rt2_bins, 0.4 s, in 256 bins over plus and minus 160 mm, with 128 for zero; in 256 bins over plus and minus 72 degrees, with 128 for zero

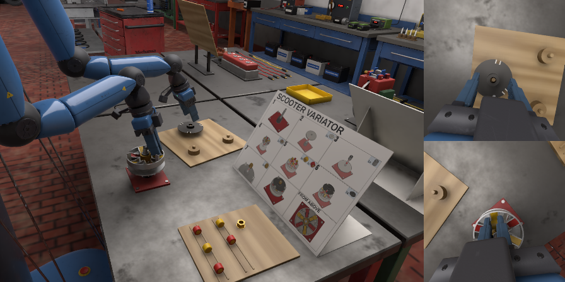R 401 20 108, 25 -8 -97, -31 -95 0, 14. L 563 307 85, 33 11 -94, 32 -95 1, 60. Base. Camera 355 -810 599, 23 84 -49, 97 -24 4

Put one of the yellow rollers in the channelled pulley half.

0 128 128 120 128 128 129 190 128 128 128 128 128 128 92 128 128 128
